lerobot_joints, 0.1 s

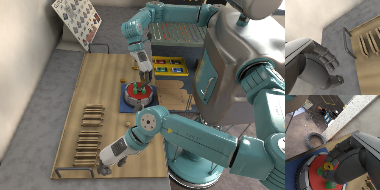R joints 93 20 -81 92 110 -72 -45, 428 21 968, -2 -2 -100, -41 91 -1, 17, tips 15 30 125, 25 61 126, 7 63 125. L joints 128 71 -123 108 62 -65 69, 537 418 970, 0 0 -100, -91 -42 0, 21, tips 15 -29 125, 23 -64 126, 7 -65 126. Torso joints 262. Base. Camera 508 676 1552, -8 -69 -72, -100 4 8
{"right_j1.pos": 92.8, "right_j2.pos": 20.0, "right_j3.pos": -80.6, "right_j4.pos": 91.6, "right_j5.pos": 110.4, "right_j6.pos": -71.6, "right_j7.pos": -45.4, "right_grip.pos": 18, "right_thumb_x.pos": 14.8, "right_thumb_y.pos": 29.9, "right_thumb_z.pos": 124.7, "right_index_x.pos": 24.7, "right_index_y.pos": 61.1, "right_index_z.pos": 126.2, "right_middle_x.pos": 6.7, "right_middle_y.pos": 62.8, "right_middle_z.pos": 125.3, "left_j1.pos": 127.8, "left_j2.pos": 71.2, "left_j3.pos": -123.2, "left_j4.pos": 108.3, "left_j5.pos": 61.7, "left_j6.pos": -64.9, "left_j7.pos": 69.1, "left_grip.pos": 22, "left_thumb_x.pos": 15.1, "left_thumb_y.pos": -28.7, "left_thumb_z.pos": 124.8, "left_index_x.pos": 23.4, "left_index_y.pos": -64.4, "left_index_z.pos": 125.8, "left_middle_x.pos": 6.9, "left_middle_y.pos": -64.7, "left_middle_z.pos": 125.6, "t1.pos": 262.3, "forward.pos": 0.0, "left.pos": 0.0, "turn_left.pos": 0.0}

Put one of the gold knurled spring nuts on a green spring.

{"right_j1.pos": 92.6, "right_j2.pos": 20.0, "right_j3.pos": -80.7, "right_j4.pos": 91.7, "right_j5.pos": 110.3, "right_j6.pos": -71.5, "right_j7.pos": -45.5, "right_grip.pos": 2, "right_thumb_x.pos": 17.3, "right_thumb_y.pos": 42.0, "right_thumb_z.pos": 121.6, "right_index_x.pos": 22.9, "right_index_y.pos": 52.5, "right_index_z.pos": 123.8, "right_middle_x.pos": 6.4, "right_middle_y.pos": 59.0, "right_middle_z.pos": 123.9, "left_j1.pos": 127.8, "left_j2.pos": 71.2, "left_j3.pos": -123.2, "left_j4.pos": 108.3, "left_j5.pos": 61.7, "left_j6.pos": -64.9, "left_j7.pos": 69.1, "left_grip.pos": 22, "left_thumb_x.pos": 15.1, "left_thumb_y.pos": -28.9, "left_thumb_z.pos": 124.8, "left_index_x.pos": 23.4, "left_index_y.pos": -64.4, "left_index_z.pos": 125.8, "left_middle_x.pos": 6.9, "left_middle_y.pos": -63.9, "left_middle_z.pos": 125.5, "t1.pos": 262.4, "forward.pos": 0.0, "left.pos": 0.0, "turn_left.pos": 0.0}
